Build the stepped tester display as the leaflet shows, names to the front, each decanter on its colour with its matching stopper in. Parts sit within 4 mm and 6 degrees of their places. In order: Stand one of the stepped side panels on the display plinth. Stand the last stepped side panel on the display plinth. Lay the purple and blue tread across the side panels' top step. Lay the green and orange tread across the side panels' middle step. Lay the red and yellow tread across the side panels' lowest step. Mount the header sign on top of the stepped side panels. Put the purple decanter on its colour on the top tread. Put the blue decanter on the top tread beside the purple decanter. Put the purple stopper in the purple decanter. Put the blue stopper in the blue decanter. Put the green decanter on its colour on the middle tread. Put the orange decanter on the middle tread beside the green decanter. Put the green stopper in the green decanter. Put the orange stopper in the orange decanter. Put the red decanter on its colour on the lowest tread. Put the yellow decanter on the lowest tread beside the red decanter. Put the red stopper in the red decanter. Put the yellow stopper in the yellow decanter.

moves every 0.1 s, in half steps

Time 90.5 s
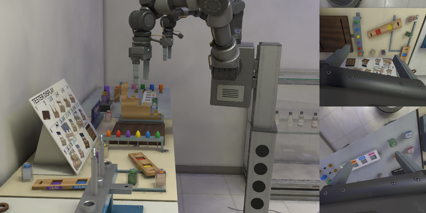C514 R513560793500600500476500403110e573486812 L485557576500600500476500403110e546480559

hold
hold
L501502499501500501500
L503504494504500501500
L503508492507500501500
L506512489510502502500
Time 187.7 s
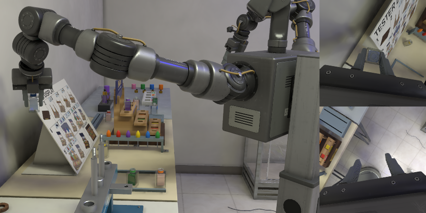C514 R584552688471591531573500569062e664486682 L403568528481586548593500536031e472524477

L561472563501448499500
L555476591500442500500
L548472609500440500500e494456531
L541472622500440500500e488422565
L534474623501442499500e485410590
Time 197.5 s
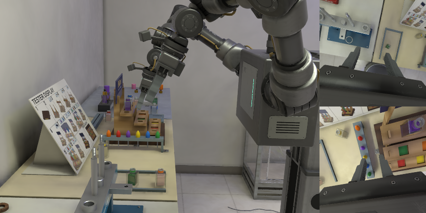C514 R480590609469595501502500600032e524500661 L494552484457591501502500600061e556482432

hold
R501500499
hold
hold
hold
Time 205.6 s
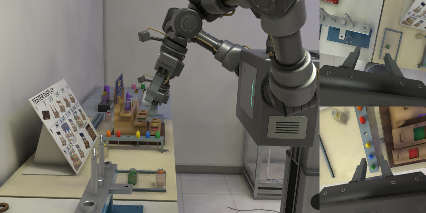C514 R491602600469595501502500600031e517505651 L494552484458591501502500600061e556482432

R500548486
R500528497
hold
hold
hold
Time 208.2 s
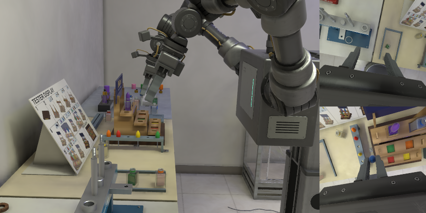C514 R483576620469595500501500600016e535494670 L494552485457591501502500600061e556482432

R455474617e540520561
R453478618e536520554
R453480618e531518543
R461484603e522514531
R465490584e514512520
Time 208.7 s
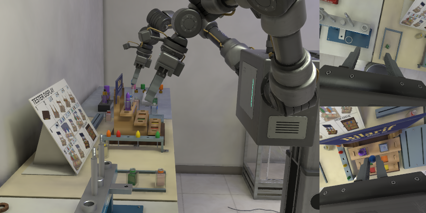C514 R472571648469595500501500600016e543499682 L494552485458591501502500600061e556482432

R475504555
R484514527
R491512508
hold
hold
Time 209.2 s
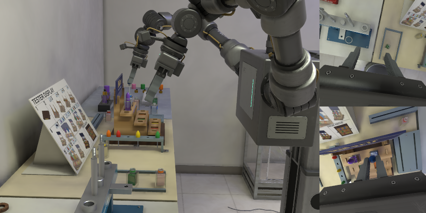C514 R468572656469595501502500600016e543501684 L494552485458591501502500600061e556482432

hold
hold
R503506500499500501500
R503516500
R503528500499500501500
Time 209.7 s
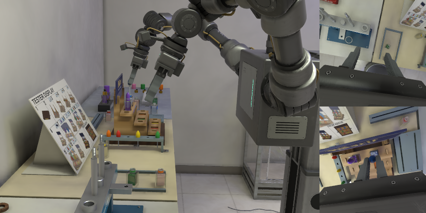C514 R468574656468595500502500600016e544502685 L494552485458591501502500600061e556482432

R501538501
R500544500
R500544500
R500536500e491528511
R500526500e493528513
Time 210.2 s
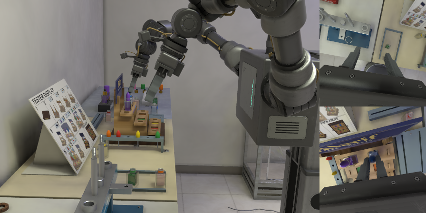C514 R468583656468595500502500600016e542508687 L494552485458591501502500600061e556482432

R500522500
R501526501
R501532501
R500532503
R501532504
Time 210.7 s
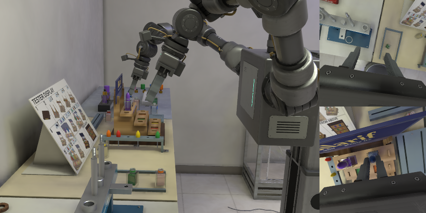C514 R468585655466594500502500600016e541511689 L495552484457590501502499600061e556482432

R501532504
hold
hold
hold
R501516504
R501504504499500493516
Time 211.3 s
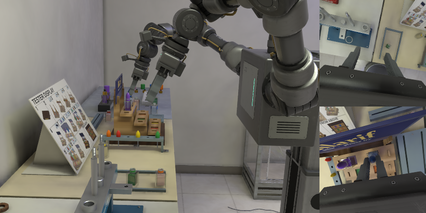C514 R468585655466594500501500600016e542511689 L495552484457590501502499600061e556482432

R500502506
hold
hold
R503492497
R501472496
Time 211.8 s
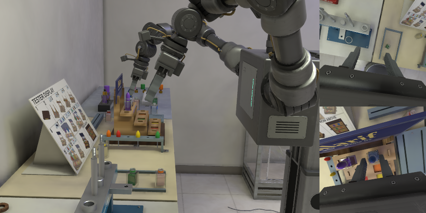C514 R468586656468595500502501600032e541511689 L494552485458591501502500600061e556482432

R500450492500498500500
R500428475500494500500
R503420452500488500516
R507434421501480501500e493452462
R508460394501474501500e485460456
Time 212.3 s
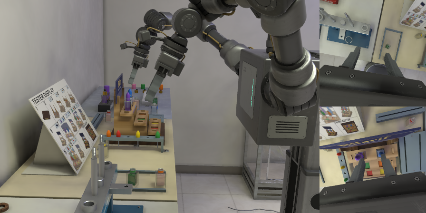C514 R469570647468595497494501600047e542502684 L494552485458591501502500600061e556482432

R510492376501468501500e471476453
R510516367499466501500e460490453
R509532369499466501500
R510540373499468501500
R511542371499468501500
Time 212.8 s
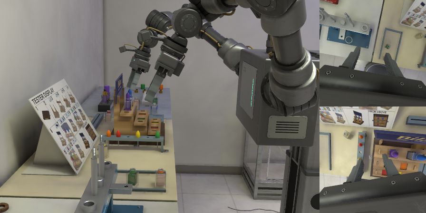C514 R471573616468594489467500594048e532499671 L494552485458591501502500600061e556482432

R511542369499468501500
R511542369499466501500e447510426
R511542369499466501500e450510420
R510540373499466501500e451514419
R513540370499466501500e452520413
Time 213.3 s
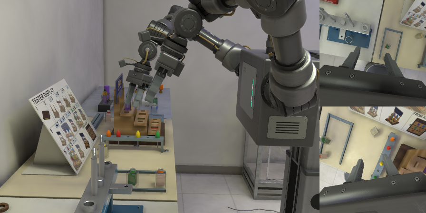C514 R474584584472594480442500582048e519502652 L494552485458591501502500600061e556482432

R511542371499468501500e454524410
R511542371496468501500e460528408
R511542371496468501500
R511540371499466501500
R513540373499468501500
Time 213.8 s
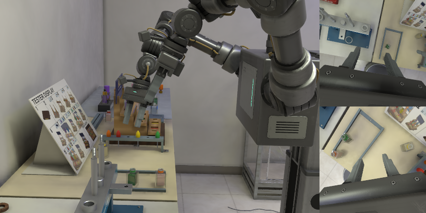C514 R477594552478593472422500562048e509508628 L494552485458591501502500600061e556482432

R513540373499468501500
R513542373497468503500
R511542377497468503500
R513552393499472501500e500542405
R509558418499478501500e501546421
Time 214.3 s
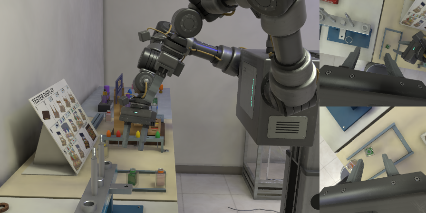C514 R481605522486593466408500539048e506519602 L494552484458591501502500600061e556482432

R503558452e499542450
R500550480499494501500
R500530497
R500512503
hold
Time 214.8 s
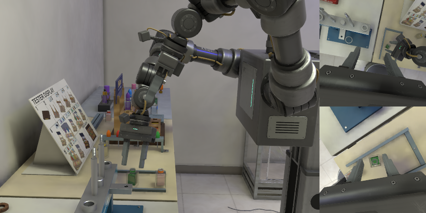C514 R481615515487593465406500533048e506526595 L494552485458591501502500600061e556482432

hold
hold
R499514504
R497530508
R499548507500500497500
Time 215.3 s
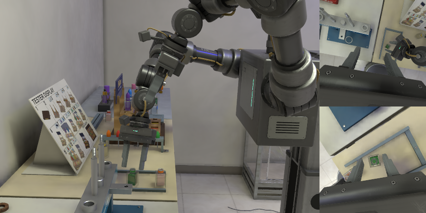C514 R481618516487593465406500533048e505528595 L494552484458591501502500600061e556482432

R500552503
R500548500500500500500
R500536500500500500460
R500518500500500500460
R501508501500500500460
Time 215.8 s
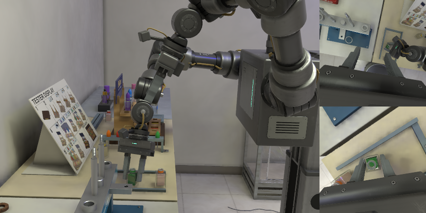C514 R481628516488593465406501533031e504535595 L494552484458591501502500600061e556482432

R501500501499500501468
R501496501500500500500
R500478506500502500500
R500456514500504500500
R501446541500512500500
